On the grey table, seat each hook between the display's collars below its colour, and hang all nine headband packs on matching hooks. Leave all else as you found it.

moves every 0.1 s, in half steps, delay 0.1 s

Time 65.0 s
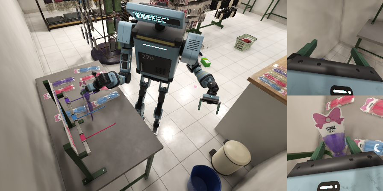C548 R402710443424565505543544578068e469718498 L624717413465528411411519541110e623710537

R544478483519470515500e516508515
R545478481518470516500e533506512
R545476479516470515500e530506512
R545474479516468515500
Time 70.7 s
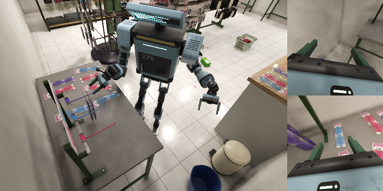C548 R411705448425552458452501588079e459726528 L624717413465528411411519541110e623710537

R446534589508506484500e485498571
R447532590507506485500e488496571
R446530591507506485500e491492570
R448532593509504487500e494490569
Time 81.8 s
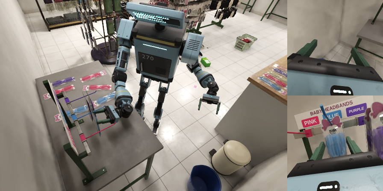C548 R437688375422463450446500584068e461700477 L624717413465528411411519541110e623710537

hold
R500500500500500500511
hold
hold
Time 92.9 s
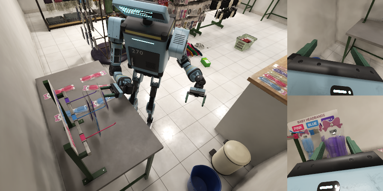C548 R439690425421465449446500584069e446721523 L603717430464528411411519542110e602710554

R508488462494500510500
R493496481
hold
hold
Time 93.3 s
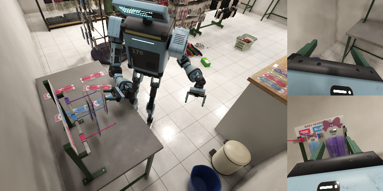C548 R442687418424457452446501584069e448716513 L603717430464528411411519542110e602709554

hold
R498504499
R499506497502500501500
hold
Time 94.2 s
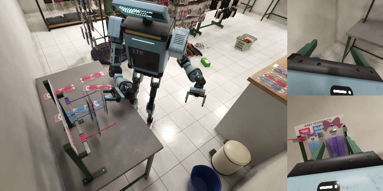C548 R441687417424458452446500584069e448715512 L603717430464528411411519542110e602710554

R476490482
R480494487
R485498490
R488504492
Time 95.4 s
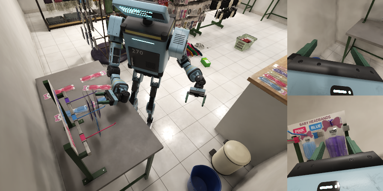C548 R430687409423458452447500585069e444712507 L603717430464528411411519542110e602710554

hold
hold
hold
R500500500500500500510
hold
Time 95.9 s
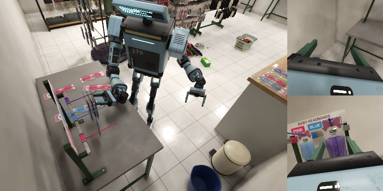C548 R428687408423458452447501585069e443711507 L603717430464528411411519542110e602710554

hold
hold
R510500506
R527500517
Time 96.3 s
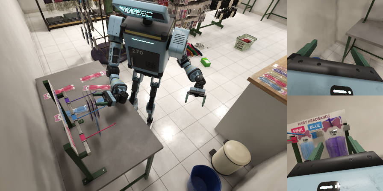C548 R428687408423458452447501585079e443711507 L603717430464528411411519542110e602710554

R530506536503498495500
R517512556508498488500
R483524567512500481500
R444532569516500475500
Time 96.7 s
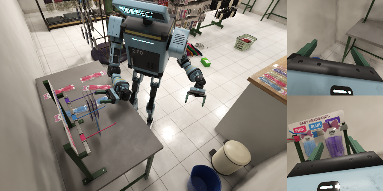C548 R433688415422463450446500584079e445716513 L603717430464528411411519542110e602710554

R419536564521500471500
R409538561521498471500e458520573
R410538556519498470500e455512566
R406540554519500470500
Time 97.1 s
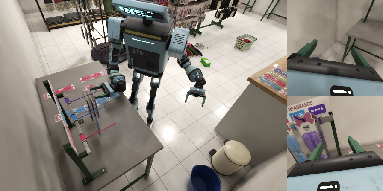C548 R418696429417486446445500584079e438722530 L603717430464528411411519542110e602709554

R407540549521500471500
R406540547520500472500
R404538546518500471500
R404540543518500471500
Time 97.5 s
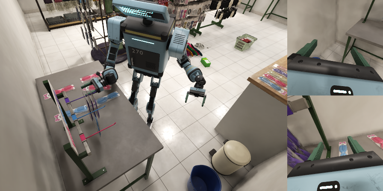C548 R398704441417513445445500583079e429723542 L603717430464528411411519542110e602709554

R404540543521500471500
R405540544521500471500
R404540546521500471500
R407540545521500471500
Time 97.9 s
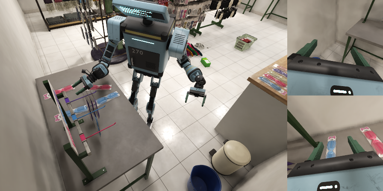C548 R377712450423538449444500583079e417719551 L603717430464528411411519542110e602709554

R407538545521500471500
R407538545519500470500e451468521
R408538548520500468500e453466515
R410538547520500468500e452464508
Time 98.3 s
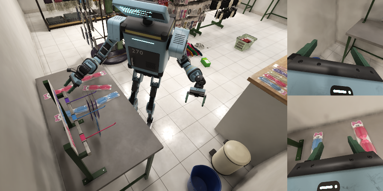C548 R356721460434561456444499583079e405712557 L603717430464528411411519542110e602709554

R408536548522498469500e452460500
R410536547522498469500
R410534547522500469500
R417536544519500470500
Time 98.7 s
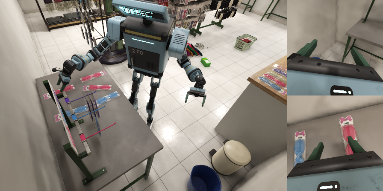C548 R336729471451581467443500582079e395703557 L603717430464528411411519542110e602710554

R435534532514500478500
R458532514509500489500
R480526501505500496500
R494514498
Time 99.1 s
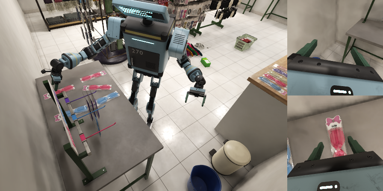C548 R322736477465591476443500582079e388696551 L603717430464528411411520542110e602710554

hold
hold
R494512494
R488526490499502502500
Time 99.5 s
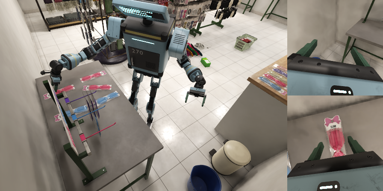C548 R321738477466591477443500582079e388696550 L603717430464528411411519542110e602710554

R483540486
R481546485
R481540488
R488530492
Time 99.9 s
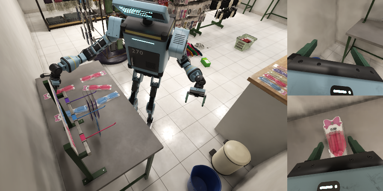C548 R318745475465591477444500583079e389696545 L603717430464528411411519542110e602710554

R493516496
hold
hold
R502500501500502500497
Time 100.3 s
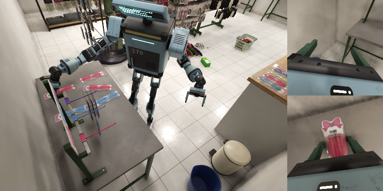C548 R316750473465591477444500583079e389695541 L603717430464528411411519542110e602710554

R500500500500502500496
R500500500500500500497
hold
R500500500500500500497
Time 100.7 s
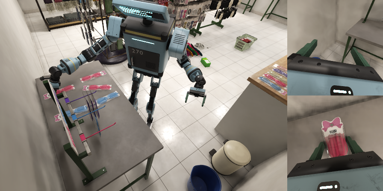C548 R316750473465591477444500583072e389695541 L603717430464528411411519542110e602710554

hold
R500500500500500500497
hold
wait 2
R500482500e502502501
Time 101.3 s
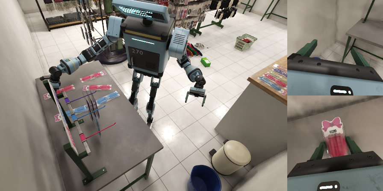C548 R316750473465591477444500583068e390696541 L603717430464528411411519542110e602710554

R505464503
R522450514
R540446526
R552446533
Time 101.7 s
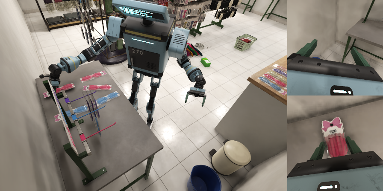C548 R318743475465591477444500583068e389696545 L603717430464528411411519542110e602710554

R557458534
R548468528
R533480519e507508526
R515490510
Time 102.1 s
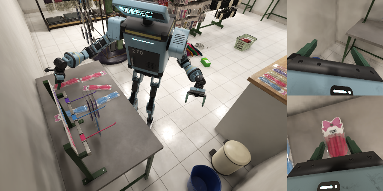C548 R329733481464590477444500583068e390698558 L603717430464528411411519542110e602710554

hold
hold
R500500500
B501502500
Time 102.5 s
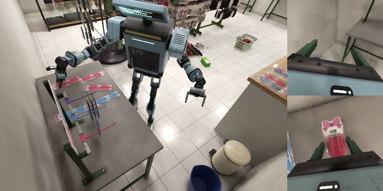C548 R331732482465591477444500583068e391699559 L603717430464528411411519542110e602710554

B504507500
B507511500
B510516500
B512520500
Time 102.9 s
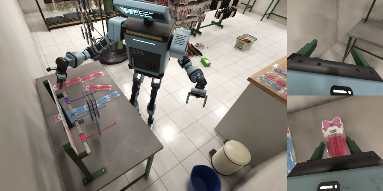C548 R333732480465591477444500583068e393699557 L605717427464528411411520542110e604710551

B514524500
B516527500
B518530500
B520532501
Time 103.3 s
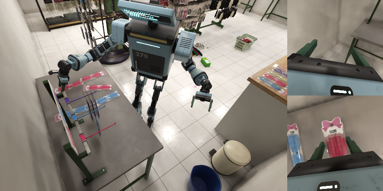C548 R341732470465591477444500583068e400699548 L613717417464528411411520542110e611710542

B521535501
B522536500
B523537500
B523538500
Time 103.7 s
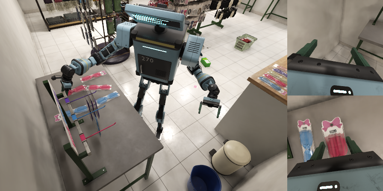C548 R352732456465591477444500583068e410699534 L624717403464528411411519542110e622710529

B523538500
B522537500
B521536500
B520534500
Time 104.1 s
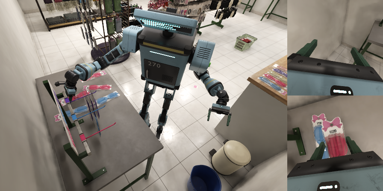C548 R364732440465591477444500583068e422699519 L636717388464528411411519542110e634710514

B519532501
B518529501
B516526500
B513522500
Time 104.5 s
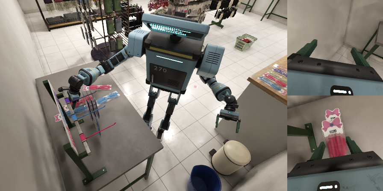C548 R374732428465591477444500583068e433699506 L646717376464528411411519541110e644710501

B511518500
B509514500
B506510500
B503505500
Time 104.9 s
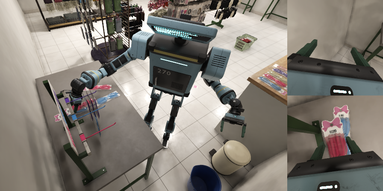C548 R380732421465591477444500583068e439699499 L651718369464528411411519542110e650710494

hold
hold
hold
hold
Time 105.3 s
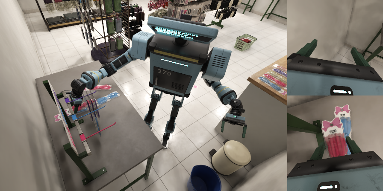C548 R380732421465591477444500583068e439699498 L652717369464528411411520541110e651710492

hold
R516498508498502503500
R536496518496506510500
R559496526495510516500
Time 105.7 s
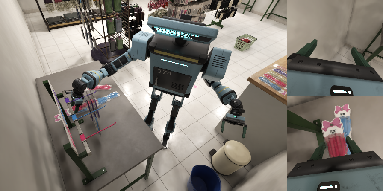C548 R382732422463590476445500584068e440699499 L652717369464528411411519541110e651710493

R577492532493512519500e545534560
R587490534492512521500e553536558
R593486533492514523500e556534553
R593484529491514525500e555530544
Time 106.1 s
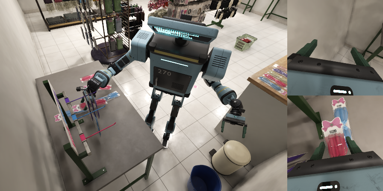C548 R399730429448582475453497588068e449706511 L652717369464528411411519541110e651710493

R595482525491512525500e556528536
R595480518491512525500e553526525
R597476512490510527500e552526515
R597472505490508527500e550526503
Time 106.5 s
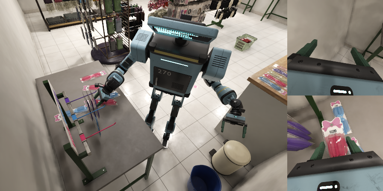C548 R420725433431568476462495592068e461712520 L652717369464528411411520541110e651710492

R596468498489508529500e549528491
R594464487488506530500e547530475
R588464473487504532500e563536464
R580460456486502534500e573538452
